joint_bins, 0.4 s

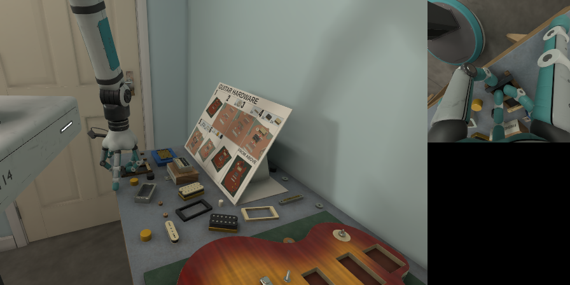R joints -73 45 116 0 18 56, 192 426 10, 0 0 -100, 96 29 0, 18, tips 0 -17 132, 110 -35 132, 10 14 133, -10 14 132, -109 -35 133. Torso joints 806. Camera 359 -325 428, 16 91 -39, 99 -15 4

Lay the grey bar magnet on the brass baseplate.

128 128 128 128 128 128 14 128 133 128 128 128 128 126 125 128 131 124 128 127 127 126 128
